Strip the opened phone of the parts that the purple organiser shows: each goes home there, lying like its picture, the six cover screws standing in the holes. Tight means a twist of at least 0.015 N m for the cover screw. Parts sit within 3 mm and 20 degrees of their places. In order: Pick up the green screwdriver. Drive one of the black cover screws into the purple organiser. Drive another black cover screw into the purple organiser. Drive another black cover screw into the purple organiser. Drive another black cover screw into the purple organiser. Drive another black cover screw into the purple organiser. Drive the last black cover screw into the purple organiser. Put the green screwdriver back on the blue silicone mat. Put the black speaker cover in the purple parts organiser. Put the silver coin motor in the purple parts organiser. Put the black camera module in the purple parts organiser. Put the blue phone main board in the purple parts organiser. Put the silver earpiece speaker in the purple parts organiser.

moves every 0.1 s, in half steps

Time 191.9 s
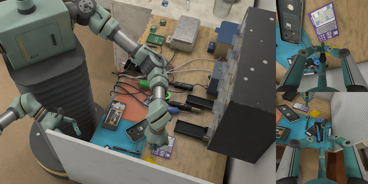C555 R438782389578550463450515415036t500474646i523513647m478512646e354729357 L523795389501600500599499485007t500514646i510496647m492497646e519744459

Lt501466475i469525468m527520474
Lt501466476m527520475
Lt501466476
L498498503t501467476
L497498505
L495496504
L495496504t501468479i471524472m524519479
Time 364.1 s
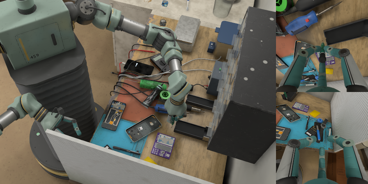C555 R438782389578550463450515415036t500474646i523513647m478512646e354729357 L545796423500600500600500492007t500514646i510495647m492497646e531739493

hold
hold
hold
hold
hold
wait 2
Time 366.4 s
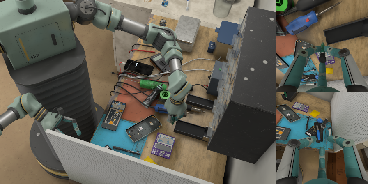C555 R438782389578550463450515415036t500474646i523513647m478512646e354729357 L545795423500600500600500492007t500514646i510495647m492497646e531739493

L497488501
L497486501
hold
hold
hold
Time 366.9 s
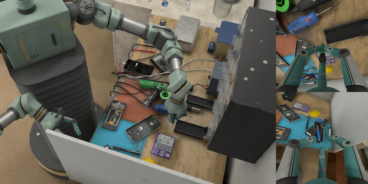C555 R438782389578550463450515415036t500474646i523513647m478512646e354729357 L545794423500600500600500492007t500514646i510495647m492497646e532738493

hold
hold
hold
hold
hold
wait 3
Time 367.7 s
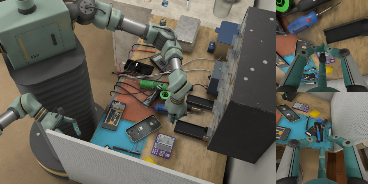C555 R438782389578550463450515415036t500474646i523513647m478512646e354729357 L545794423500600500600500492007t500514646i510495647m492497646e532738493

hold
hold
hold
hold
L490486486
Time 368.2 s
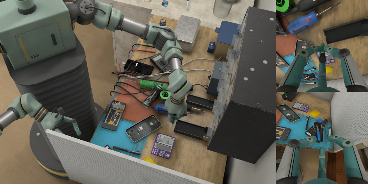C555 R438782389578550463450515415036t500474646i523513647m478512646e354729357 L545794423500600500600500492007t500514646i510495647m492497646e532738493

L481476471
L469474449
L461482434
L455490423
L452494419
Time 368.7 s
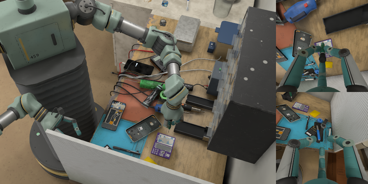C555 R438782389578550463450515415036t500474646i523513647m478512646e354729357 L540791414500600500600500492007t500514646i510495647m492497646e530738483

L451496418
L451496418
L452496416500500500500
L452496419
L461502434
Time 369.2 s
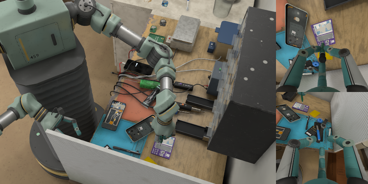C555 R438782389578550463450515415036t500474646i523513647m478512646e354729357 L529790395500600500600500492007t500514646i510495647m492497646e525738465

L472506455
L485512479
L494512494
hold
hold
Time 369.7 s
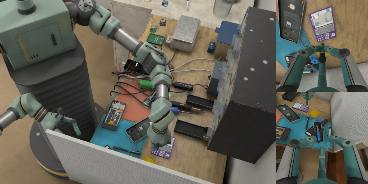C555 R438782389578550463450515415036t500474646i523513647m478512646e354729357 L525793389500600500600500492007t500514646i510495647m492497646e521739459

hold
hold
hold
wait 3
Lt499471482i480519483m521518482
hold
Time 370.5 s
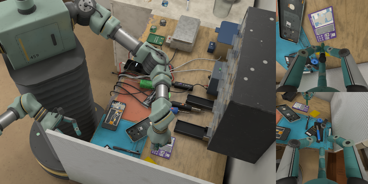C555 R438782389578550463450515415036t500474646i523513647m478512646e354729357 L526793389500600500600500492007t500514646i510495647m492497646e521739459

hold
hold
hold
hold
hold
hold
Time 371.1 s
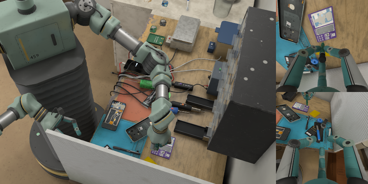C555 R438782389578550463450515415036t500474646i523513647m478512646e354729357 L526793389500600500600500492007t500514646i510495647m492497646e521739459

hold
hold
hold
hold
hold
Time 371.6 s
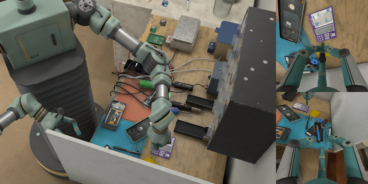C555 R438782389578550463450515415036t500474646i523513647m478512646e354729357 L526793389500600500600500492007t500514646i510495647m492497646e521739459

hold
hold
L498500503e493510496
L498502503
L498504503
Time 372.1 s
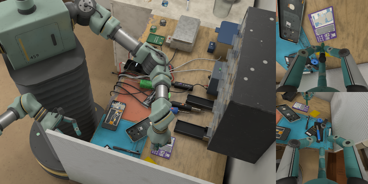C555 R438782389578550463450515415036t500474646i523513647m478512646e354729357 L526794389500600500600500492007t500514646i510495647m492497646e521740459

L499504502
L499506502
L496506502
L496504502
L496502502
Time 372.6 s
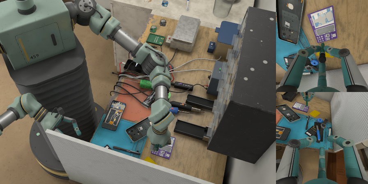C555 R438782389578550463450515415036t500474646i523513647m478512646e354729357 L525795389500600500600500492007t500514646i510495647m492497646e520741459

L499502502t499472482i479518482
Lt499471481i477519480m523519480
Lt499468478i474521476m526520476
Lt499466476i471522473m529522472
Lt499467476i469523470m530522470
Lt499467476
L499500502t499467476i470523471
L501498503
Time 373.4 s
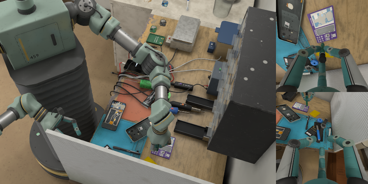C555 R438782389578550463450515415036t500474646i523513647m478512646e354729357 L526795389500600500600500492006t500514646i510495647m492497646e520742459

L502496501
hold
L502496501t499469479i472522474m527521474
L502496501t499474484i479519482m521518482
L502496501t499474484m520518482
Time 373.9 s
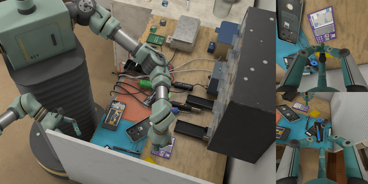C555 R438782389578550463450515415036t500474646i523513647m478512646e354729357 L526795389500600500600500492006t500514646i510495647m492497646e520741459

L503494499t499474484i479518482
L503490499t499472482
L503484499
L502480501
L501478503
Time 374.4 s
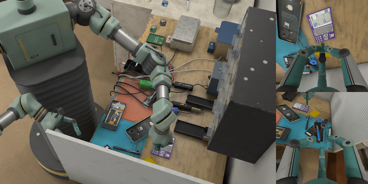C555 R438782389578550463450515415036t500474646i523513647m478512646e354729357 L527794388500600500600500492006t500514646i510495647m492496646e521740459

L499482502
hold
hold
hold
L494474506500544500500
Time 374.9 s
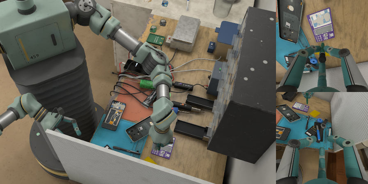C555 R438782389578550463450515415036t500474646i523513647m478512646e354729357 L527792388500600500600500492006t500514646i510495647m492496646e521739459

L484454514500588500500
L456452531500626500500
L426470548500634500500t499471481i477519480m522519480
L401488560500638500500t499468478i474521476m525520476
L393496566500638500500t499467476i471522472m528522472e502534537
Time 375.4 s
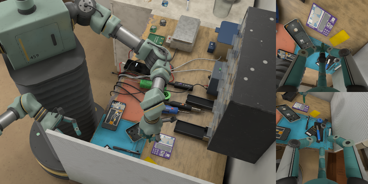C555 R438782389578550463450515415036t500474646i523513647m478512646e354729357 L515786396501600500556499417006t500514646i510495647m492496646e524739464

L388498566502638501500t499467476i469523470m530522470e496536528
L389498564502638501500t499467476e491536521
L390498562502638501500e490532512
L391496561502638501500e491522506
L391498561502636501500e491516499
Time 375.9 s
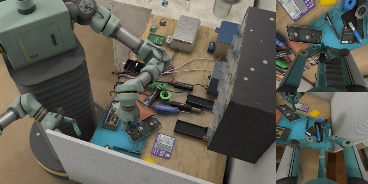C555 R438782389578550463450515415036t500474646i523513647m478512646e354729357 L492786410501600500459500409006t500514646i510495647m492497646e523746470

L395500558502634501500e491510492
L416520545500622500500e484526495
L442540531500604500500
L470542516502568501500
L488530507502534501500
